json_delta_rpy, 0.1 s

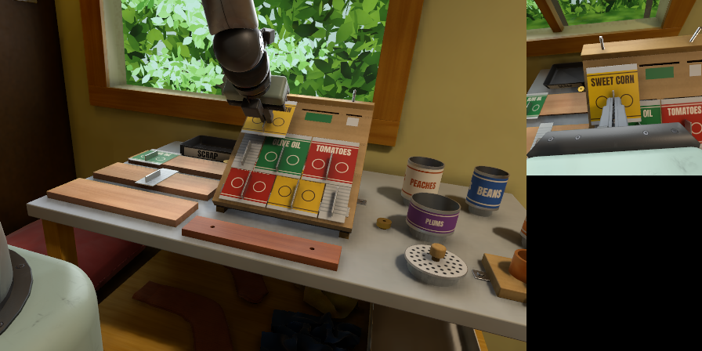R 670 -41 183, 79 0 -61, 1 -100 0, 2. Base. Camera -46 -257 326, 90 27 -34, 31 -95 6

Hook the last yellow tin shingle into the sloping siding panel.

{"arm": {"position": {"x": 1.8, "y": 0.1, "z": -2.1}, "rotation": {"roll": 0.2, "pitch": -0.2, "yaw": 0.0}, "grip": 0.00}}
